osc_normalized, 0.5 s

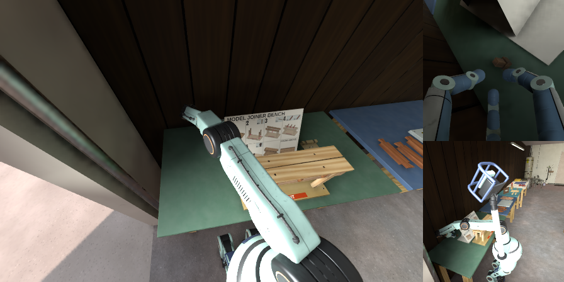R 630 25 61, -1 -78 -62, 1 62 -78, 30, tips 0 -23 147, 20 12 147, -20 11 147. Base. Head -10 52. Camera 47 197 709, 61 -11 -79, -17 -99 0

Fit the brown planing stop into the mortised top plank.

[0.032, -0.128, -0.088, -0.014, 0.003, -0.024, 0.57, 0.000, 0.000, 0.000, 0.000, 0.000, 0.000, 0.000, 0.000, 0.000, 0.000, 0.000, 0.000, 0.000, 0.000]
